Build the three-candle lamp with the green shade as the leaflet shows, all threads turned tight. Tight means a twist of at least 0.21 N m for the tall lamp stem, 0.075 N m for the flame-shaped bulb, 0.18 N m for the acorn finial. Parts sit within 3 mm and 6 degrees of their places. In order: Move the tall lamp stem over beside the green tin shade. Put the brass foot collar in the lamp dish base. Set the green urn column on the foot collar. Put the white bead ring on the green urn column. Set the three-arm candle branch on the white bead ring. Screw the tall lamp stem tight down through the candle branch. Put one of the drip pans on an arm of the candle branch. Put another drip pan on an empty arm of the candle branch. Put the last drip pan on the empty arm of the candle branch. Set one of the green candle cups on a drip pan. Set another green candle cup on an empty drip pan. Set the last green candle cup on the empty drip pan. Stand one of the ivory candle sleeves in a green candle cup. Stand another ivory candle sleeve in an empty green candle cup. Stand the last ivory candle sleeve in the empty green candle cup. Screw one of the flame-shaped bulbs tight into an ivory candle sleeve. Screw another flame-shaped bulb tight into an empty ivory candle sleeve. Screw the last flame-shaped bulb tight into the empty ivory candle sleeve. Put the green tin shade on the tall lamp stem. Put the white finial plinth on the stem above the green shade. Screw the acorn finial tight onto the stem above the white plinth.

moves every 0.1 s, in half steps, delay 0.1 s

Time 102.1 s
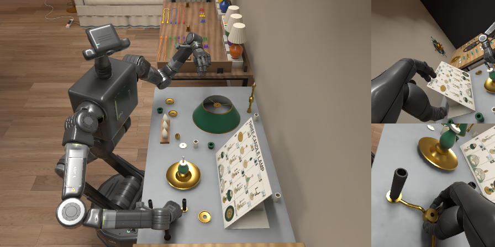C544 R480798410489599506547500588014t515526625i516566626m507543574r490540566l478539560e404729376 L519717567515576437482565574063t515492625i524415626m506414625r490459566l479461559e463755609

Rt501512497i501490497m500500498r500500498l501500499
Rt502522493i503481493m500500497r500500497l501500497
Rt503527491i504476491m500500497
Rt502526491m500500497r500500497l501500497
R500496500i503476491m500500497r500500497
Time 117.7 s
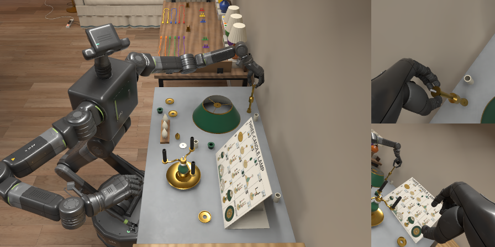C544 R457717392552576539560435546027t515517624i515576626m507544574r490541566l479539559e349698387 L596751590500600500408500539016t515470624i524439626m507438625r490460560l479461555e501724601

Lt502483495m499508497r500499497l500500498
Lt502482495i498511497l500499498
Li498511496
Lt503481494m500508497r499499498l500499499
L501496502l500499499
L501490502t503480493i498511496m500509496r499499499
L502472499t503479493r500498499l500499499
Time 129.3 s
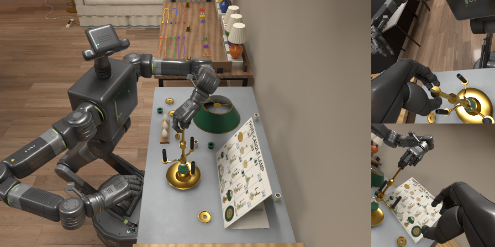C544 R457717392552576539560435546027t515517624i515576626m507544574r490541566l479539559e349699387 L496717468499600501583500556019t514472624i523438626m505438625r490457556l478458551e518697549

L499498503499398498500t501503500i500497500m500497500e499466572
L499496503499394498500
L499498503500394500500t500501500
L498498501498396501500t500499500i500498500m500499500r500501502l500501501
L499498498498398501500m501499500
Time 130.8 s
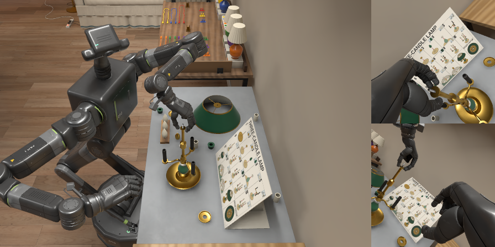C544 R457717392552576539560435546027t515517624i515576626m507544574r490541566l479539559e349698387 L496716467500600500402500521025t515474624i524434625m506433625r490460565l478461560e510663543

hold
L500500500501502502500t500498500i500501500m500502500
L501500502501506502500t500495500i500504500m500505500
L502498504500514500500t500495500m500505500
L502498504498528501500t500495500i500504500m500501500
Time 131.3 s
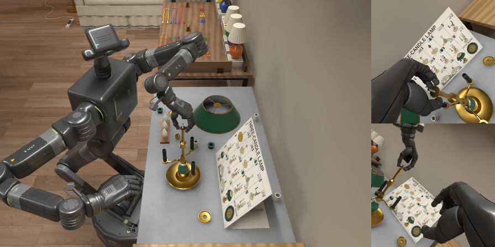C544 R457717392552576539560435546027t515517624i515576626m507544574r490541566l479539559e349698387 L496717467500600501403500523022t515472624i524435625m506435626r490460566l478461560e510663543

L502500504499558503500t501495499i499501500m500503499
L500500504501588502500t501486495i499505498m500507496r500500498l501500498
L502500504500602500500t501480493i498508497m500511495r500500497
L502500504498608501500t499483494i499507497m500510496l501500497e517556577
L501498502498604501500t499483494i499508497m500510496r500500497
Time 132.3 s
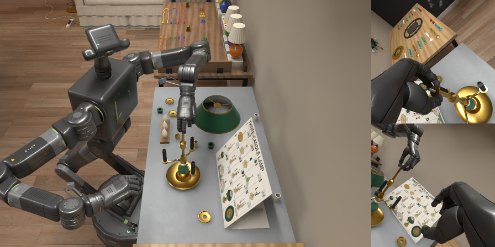C544 R457717392552576539560435546027t515517624i515576626m507544574r490541566l479539559e349699387 L496717468500600501516499599016t517468624i524438625m506437625r490460560l479461554e517686565

L503498501499606503500t497484495i499506498m500509497r500499498l500499498
L502498499501606502500t497485495m501508497l500499498e498520413
L502498499500582500500t496486495i499506498r499499499
L500498500500540500500m500508497r499499499l500499499
Lt496487496i499505499m499507497
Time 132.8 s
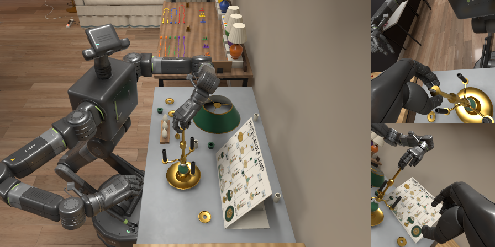C544 R457717392552576539560435546027t515517624i515576626m507544574r490541566l479539559e349698387 L497717468499600500586500550016t517469624i524438625m507437625r490459557l478459551e518695549

Li499504499r500499499
hold
Lt498490497i499503499m500505498
L500498500502498499500t499497499i500501499m500502499
L500498500501494497500t500501500i500499500m500499500r500501500
L500498500499484498500t500501500i500499500m500499500
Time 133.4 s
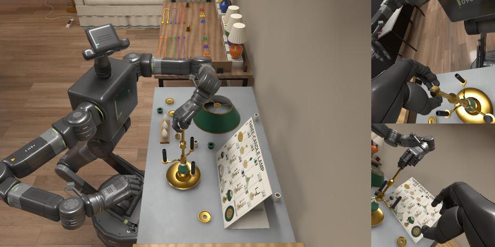C544 R457717392552576539560435546027t515517624i515576626m507544574r490541566l479539559e349698387 L497717468499600500589501546017t516470624i524438625m506437626r490458556l478458551e518695548

L501498502499468498500t500501500i500498500m500498500
L499498503502438499500t500502500i500497500m500497500e503484550
L499498503502410499500i500498500
L500498504499396498500t500501500
L499496503499396498500r500501502l500501501
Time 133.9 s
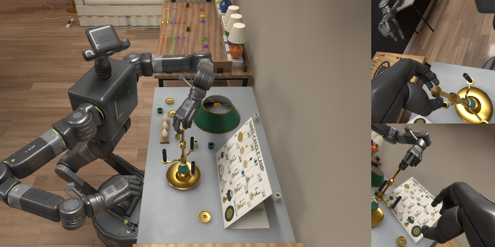C544 R457717392551576539560435546027t515517624i515576626m507544574r490541566l479539559e349699387 L497717467500600501560499580024t516473624i524434625m506434626r490459556l478458551e519692558

L498498501498398501500t499500500i500499500r500499504l500502504
L498498501498400501500r500500505l501503504
L498498501498400501500r500501503l501501505e486434491
L500498500500400500500r500503504
L500498500500398500500r500502503l500500503
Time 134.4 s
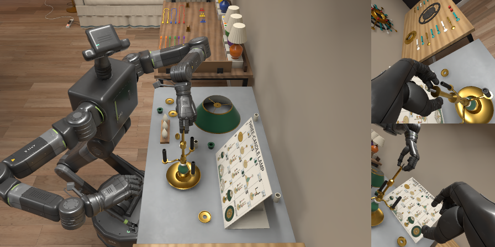C544 R457717392552576539560435546027t515517624i515576626m507544574r490541566l479539559e349699387 L496717468501600501473500596025t515473624i524433625m506433626r490459561l479461555e516678565

L500500500500394500500r500500502
L503498501500392500500m501500500r500500502l500500502e474442410
L503498501499396498500r500499502
L503498501499426498500
L501498502500468500500
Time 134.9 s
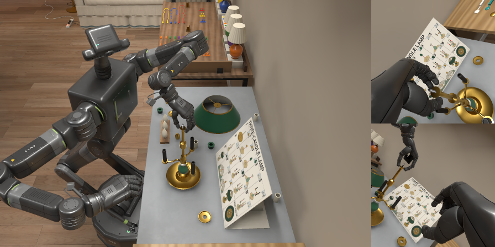C544 R457717392552576539560435546027t515517624i515576626m507544574r490541566l479539559e349699387 L496717467501600500406500535025t515473624i524433625m506433626r490461565l478461559e511664546

L502500504501492502500
hold
hold
hold
L499500503500502500500t500498500i500501500m500502500
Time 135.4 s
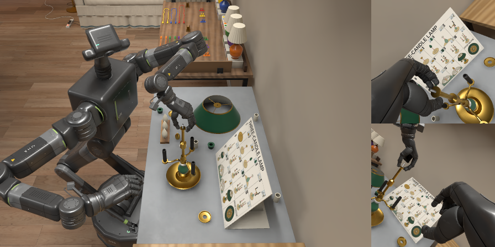C544 R457717392552576539560435546027t515517624i515576626m507544574r490541566l479539559e349699387 L497717467501600500402501521025t515473624i524433625m507433626r490460566l478461559e509662543

L500500504501506502500t500495500i500504500m500506500
L500498504501516502500
L501498502498528501500t500496500i500504500m500501499e506504524
L501500502498558501500t500495499i500501500m499504498
L500500504501588502500t500486496i499505499m499508497r500499498l501500498
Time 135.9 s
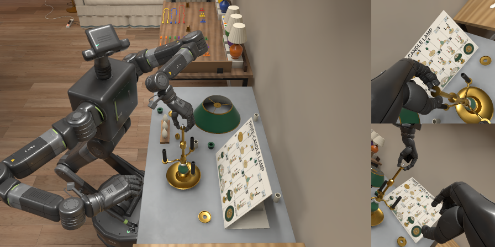C544 R457717392552576539560435546027t515517624i515576626m507544574r490541566l479539559e349699387 L496717467500600501404500529019t516470625i524436625m507436626r490460566l478461559e510663546

L503500505500602500500t501480493i498508497m499512496r500500497e525556584
L502500504498606501500t500483494i499507497m500510496l501500497
L502498504498604501500i499508497m500511496r500500497
L504498503498602501500t498485495m500510496r500500497l500500498
L503498501498598501500i499507498r500500497l500500498
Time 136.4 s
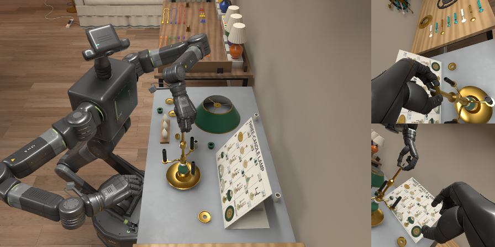C544 R457717392552576539560435546027t515517624i515576626m507544574r490541566l479539559e349699387 L496717468500600501464499593016t518468624i524437625m506437625r490460562l479461556e516677564

L503498501498598501500t497485495r500500497l500499498e512568485
L503498501500600500500l500499498
L503498501500604500500r500499497l500499498
L501498502501608502500m500509497l500499498
L500498500501606502500t496486496l500499498
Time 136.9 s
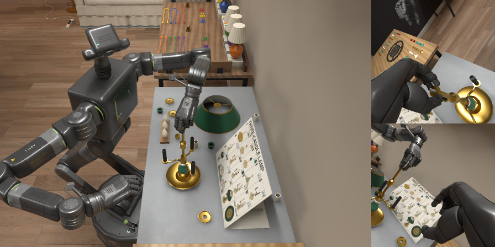C544 R457717392552576539560435546027t515517624i515576626m507544574r490541566l479539559e349699387 L497717468501600500551499586016t517468624i524438625m506437625r491460558l479459553e518692560

L500498500499582503500r499499499
L500498500500542500500
Li499505499m500508497r499498499
Lt496487496i499504499m500507497
hold
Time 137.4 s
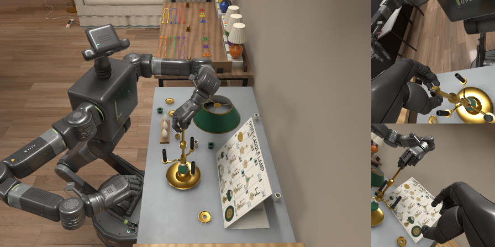C544 R457717392552576539560435546027t515517624i515576626m507544574r490541566l479539559e349699387 L497717468500600500589500546016t517469625i524438625m506438626r490458556l478458551e518696547

Lt497491497i499503499m500505498
L500498500501496502500t499497500i500501500m500502500
L500498500500492500500t500501500i500499500m500499500r500501500
L501498502500484500500t500501500
L499500503502470499500t500501500i500498500m500498500
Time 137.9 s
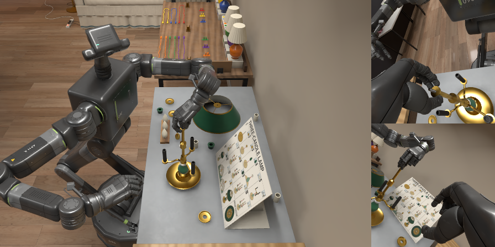C544 R457717392552576539560435546027t515517624i515576626m507544574r490541566l479539559e349699387 L497717468500600500588500548019t517471625i524437625m506437626r490458556l478458551e518696548

L499500503502438499500t500502500i500497500m500498500
L500498504500410500500i500497500m500497500e502478573
L498498505500398500500t500502500i500499500
L497498504500394500500r500501502l500500502
L498498501500394500500t499500499r500501506l500501503
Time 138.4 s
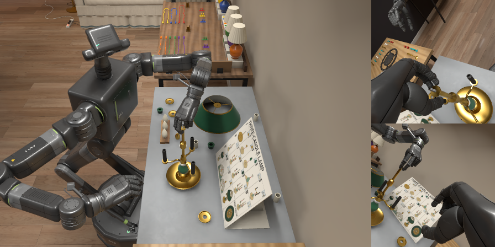C544 R457717392552576539560435546027t515517624i515576626m507544574r490541566l479539559e349699387 L497717468500600501545499589025t517473625i524434625m506433626r490458556l478458551e518692561

L500498500498396501500i500499500m500500499r500501505l501503504
L500498500498396501500i500499500l501502505
L500498500500398500500t499500500r500500502l500500503e488434463
L500498500500396500500r500500502l500500503
L500498500500394500500r500500502
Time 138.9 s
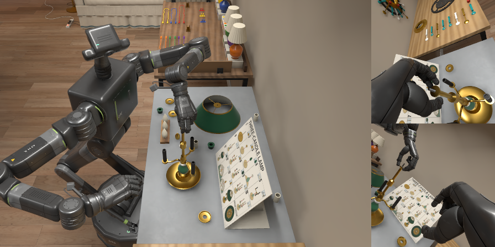C544 R457717392552576539560435546027t515517624i515576626m507544574r490541566l479539559e349698387 L496717468500600501455499589025t516473624i524433625m506433625r490460562l478461557e516677562

L503500501500392500500r500500502e474440410
L503498501502396499500r500500502l501500501
L501498502502430499500r500500502
L501498502500472500500
hold
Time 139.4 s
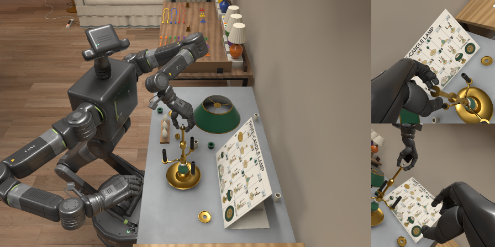C544 R457717391552576540560435546027t515517624i515576626m507544574r490541566l479539559e349699387 L496717467500600500403500524025t515473624i524433625m506433625r490460565l479461559e510665543

hold
hold
L498500501500504500500t500495500i500504500m500504500
L498500501500506500500
L501500502500514500500i500505500m500504500
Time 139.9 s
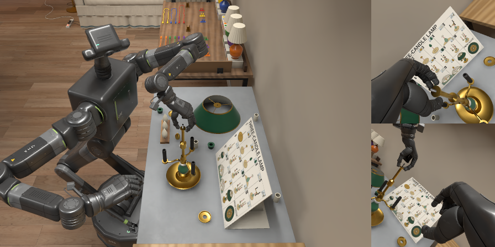C544 R457717392552576539560435546027t515517624i515576626m507544574r490541566l479539559e349699387 L496717468500600500402500522024t515472624i524434625m506434625r490460566l479461559e510664543

L501498502500528500500t500497499i499502499m500502499
L500498504501558502500t501486496i499506498m500506498r500500498l500500498
L500500504501590502500t502477492i498510497m500510496r500500497
L502500504498604501500i498511496l501500497e523552587
L502498504498606501500i498512496m499511495r500500497
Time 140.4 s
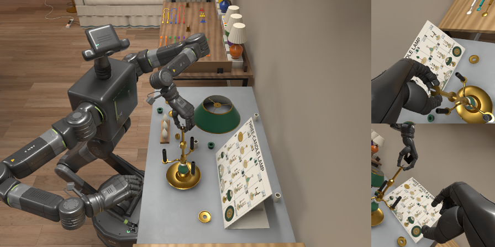C544 R457717392552576539560435546027t515517624i515576626m507544574r490541566l479539559e349699387 L496717468499600501419499559016t516468624i524437625m506436625r490460564l479461558e514670553

L501498502498604501500t500480493m499510496r500500497l501499497
L501498502498600501500t500482494i499511497
L501498502498598501500i499510497r500500497l500500498
L501498502500598500500t500483494m500509497l500500498
L501498502500602500500i498509497m501508497r500499497l500500498
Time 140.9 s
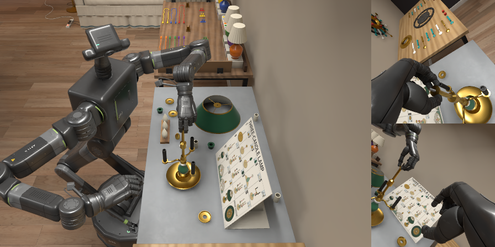C544 R457717392552576539560435546027t515517624i515576626m507544574r490541566l479539559e349699387 L496717468500600501498499600016t516468624i524437625m505437625r490460560l479460554e517685566

L501500502498604501500t500484495i498508498l500499498
L501500502498606501500t500485495
L501498502498606501500m500507497r500499499l500499499e498516418
L498498501500582500500t499485495l500499499
L498498501500540500500t499486495i499507497r500499499
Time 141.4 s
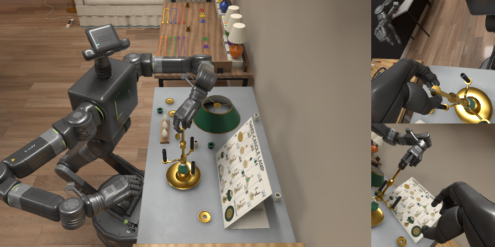C544 R457717392552576539560435546027t515517624i515576626m507544574r490541566l479539559e349698387 L497717468499600501580500560016t516468624i523437625m506437625r490459557l479459552e518695552

Li499506498r499499499
L499498503499500498500t499486496m500506498r499499499
L499498503t500484495i499507498m500507497
Lt500488497i499505499m500505498
L499498503500498500500t500496499i500501499m500502499
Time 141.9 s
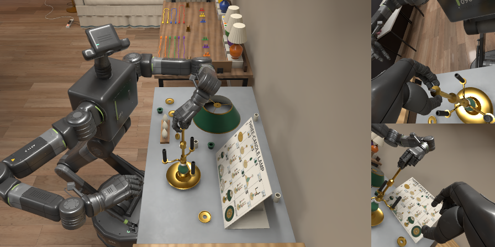C544 R457717392552576539560435546027t515517624i515576626m507544574r490541566l479539559e349698387 L497717468499600500589500546016t515469624i524438625m506437625r490458556l478458551e518695547

L499498503500494500500t500501500i500499500m500499500
L499498503499484498500t500501500i500498500m500499500
L500498504499468498500t500502500i500498500m500498500
L500498504499438498500i500498500
L500498504499410498500e501476572
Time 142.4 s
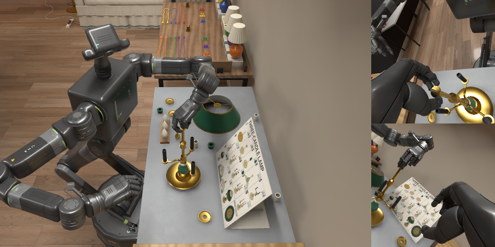C544 R457717392552576539560435546027t515517624i515576626m507544574r490541566l479539559e349698387 L497717468500600500583500556021t515472624i524436625m506435625r490458556l478458551e518695551

L500498504499398498500m500499500r500501501
L499498503498396501500
L498498501498398501500
L498498501498402501500
L498498501498400501500
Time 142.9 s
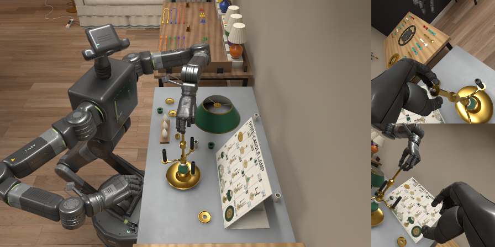C544 R457717392552576539560435546027t515517624i515576626m507544574r490541566l479539559e349699387 L496717468501600501510499599023t515472624i524434625m506433625r490459557l478458551e517686566

L500498500498398501500e488436468
L500498500498396501500
L502498499498394501500
L502498499500392500500e476438409
L503500501500394500500l500500501
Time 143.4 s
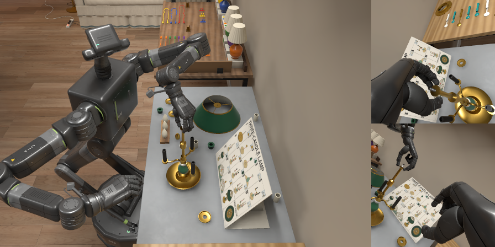C544 R457717392552576539560435546027t515517624i515576626m507544574r490541566l479539559e349699387 L496717468500600500427500568023t515472624i524434625m506433625r490459557l478458551e514671556

L501498502500422500500r500500502l500500503
L499500503500464500500t500501500i500499500r500501506l500501503
L502500504r500501505l501502505
Ll500501503
Lr500500502l500500503
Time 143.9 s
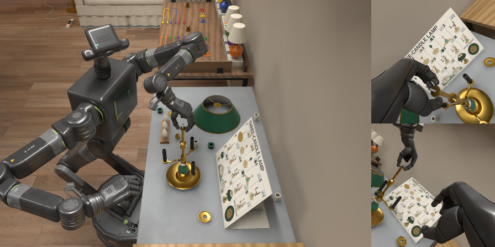C544 R457717392552576539560435546027t515517624i515576626m507544574r490541566l479539559e349698387 L496717468501600500402501521024t515473624i524434625m506434625r490460562l478460555e510664543

Lr500500502l500500502
Lt500499500m500501500r500500504l501501503
Lt500495500i500504500m500505500r500500503
L501498502501504502500
L501498502501512502500t500496500i500504500m500504500
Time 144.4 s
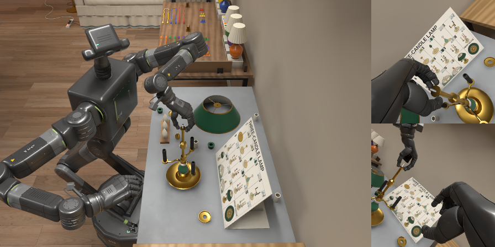C544 R457717392552576539560435546027t515517624i515576626m507544574r490541566l479539559e349698387 L496717468501600500402501521022t515472624i524434625m506435625r490460566l479461559e510664543

L501500502501522502500t500495499m500503499
L501500502501548502500t501486495i499506498m499507496r500500497l500500498
L501500502499580503500t501479493i498509497m499510496l501500497e521532570
L502498504498600501500t501482494i498508497m500509496r500500497
L502498504498608501500m500509497r500500497l501499497
